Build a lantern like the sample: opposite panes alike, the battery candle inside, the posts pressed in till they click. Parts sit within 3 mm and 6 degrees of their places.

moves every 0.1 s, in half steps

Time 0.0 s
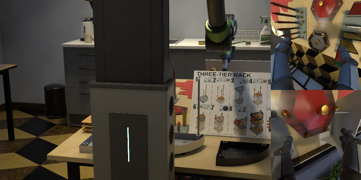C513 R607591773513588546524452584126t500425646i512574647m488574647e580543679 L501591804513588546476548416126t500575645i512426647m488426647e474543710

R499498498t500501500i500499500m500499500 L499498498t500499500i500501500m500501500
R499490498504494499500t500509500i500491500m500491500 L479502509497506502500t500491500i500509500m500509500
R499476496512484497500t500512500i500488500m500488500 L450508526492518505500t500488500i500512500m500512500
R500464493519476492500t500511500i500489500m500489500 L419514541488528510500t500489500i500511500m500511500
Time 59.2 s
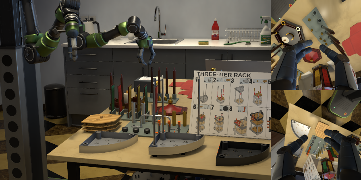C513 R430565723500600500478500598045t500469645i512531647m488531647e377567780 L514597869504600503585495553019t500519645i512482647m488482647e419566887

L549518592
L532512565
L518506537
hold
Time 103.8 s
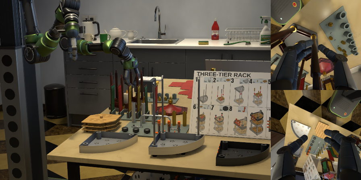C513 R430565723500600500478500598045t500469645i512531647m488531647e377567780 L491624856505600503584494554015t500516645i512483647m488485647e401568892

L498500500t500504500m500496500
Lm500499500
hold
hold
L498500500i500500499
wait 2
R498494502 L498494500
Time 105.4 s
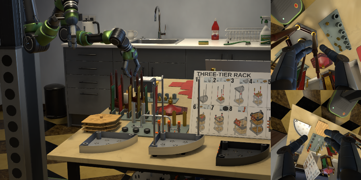C513 R430551723500600500478500598045t500469645i512531647m488531647e377554780 L491611856505600503584494554019t500519646i512483646m488482647e401555892

hold
L498496500
hold
hold
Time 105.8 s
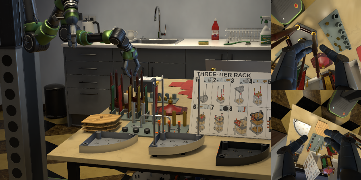C513 R430551723500600500478500598045t500469645i512531647m488531647e377553780 L491611856505600503584494554019t500519646i512483646m488482647e401554892

hold
L499458496
L501422487500502500500
L508408453498512500500
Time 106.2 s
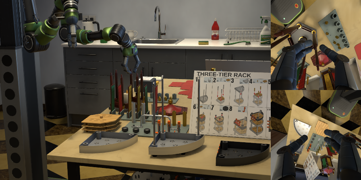C513 R430551723500600500478500598045t500469645i512531647m488531647e377553780 L491606855506600503584494554019t500519646i512483646m488482647e402554892

L515422417497522505500t500496500i500503500m500504500
L521448387497532507500t500497499i500501500m500502499
L521470371496540509500t500493498i500505499m500506498
L519486363496544511500t500499500i500501500m500501500
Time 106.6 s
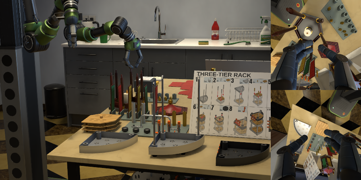C513 R430551723500600500478500598045t500469645i512531647m488531647e377553780 L495596836502600501593498537011t500514644i512485646m488486646e410553885

L517494359496546511500t500496499i500503499m500504499
L513502360496546511500t500501501i500501501m500500501
L511508361496546511500t500497499i500502499m500502499
L509516361496544511500t500502501i500500501m500499501
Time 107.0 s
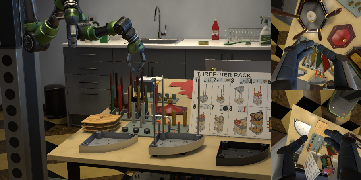C513 R430551723500600500478500598045t500469645i512531647m488531647e377553780 L497596813495600500599505512008t500512644i512487646m488488646e420549873

L509524363499544513500
L508532365499544513500
L507534374498542511500
L506532394500536508500
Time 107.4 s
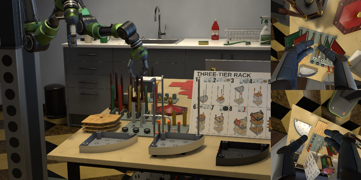C513 R430551723500600500478500598045t500469645i512531647m488531647e377553780 L499602791488599502599512488011t500514645i512486647m488486647e429541859

L505526417499530506500
L502516451
hold
L499502494
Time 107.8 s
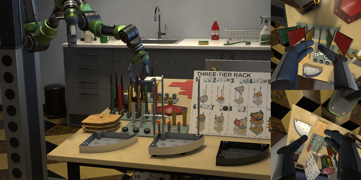C513 R430551723500600500478500598045t500469645i512531647m488531647e377553780 L499605782486599504596514478011t500514645i512486647m488486647e435535850

hold
hold
hold
L504504501
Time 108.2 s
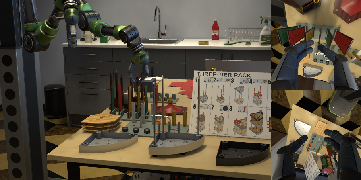C513 R430551723500600500478500598045t500469645i512531647m488531647e377553780 L499605782487599503596514477011t500514645i512486647m488486647e435535850

L508512500
L509526502
L505538503
L501536504
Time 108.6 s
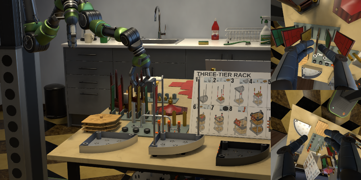C513 R430551723500600500478500598045t500469645i512531647m488531647e377553780 L501609782486599504596514478011t500514645i512486647m488486647e436533849

L498524502498502500500t500496500i500505500m500504500
L498512502t500495500m500505500
L498506502t500495500i500506500m500505500
Lt500495500i500506500m500506500
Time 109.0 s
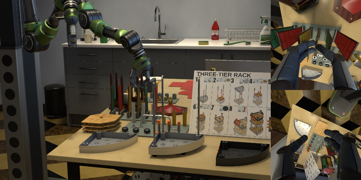C513 R430551723500600500478500598045t500469645i512531647m488531647e377553780 L501612782486599503596514477002t500510646i512491647m488491647e437532848

Lt500499500i500505500m500506500
Lt500491495i500507496m500507496
Lt500482490i500514492m500513493
Lt500475484i500519489m500518489
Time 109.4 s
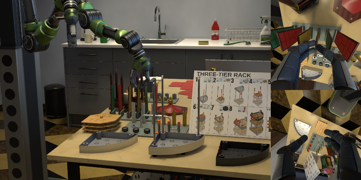C513 R430551723500600500478500598045t500469645i512531647m488531647e377553780 L501612782486599503596514477000t500508644i512493646m488493646e437532848

L498496502t500477486
L498480502
L498462502
L498440502
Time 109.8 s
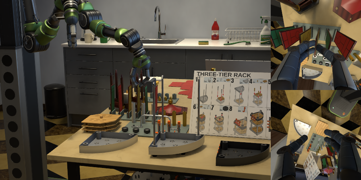C513 R430551723500600500478500598045t500469645i512531647m488531647e377553780 L501609782486599503596514477000t500508644i512493646m488493646e436533849

L498426502
L499440504
L497464505
hold
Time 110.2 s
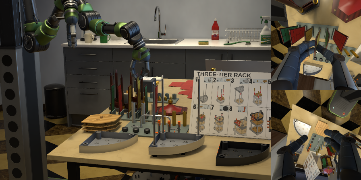C513 R430551723500600500478500598045t500469645i512531647m488531647e377553780 L501600782486599503596514477000t500507644i512493646m488493646e435534850

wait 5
L499498504
hold
hold
L499458506
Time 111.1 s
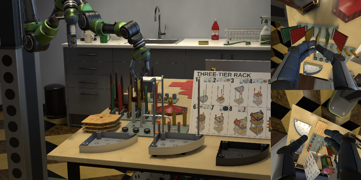C513 R430551723500600500478500598045t500469645i512531647m488531647e377553780 L501600782486599503596514477000t500507644i512493646m488493646e435535850

L498416511t500479488i500520489m500519490
L493384524
L488374539
L482378559
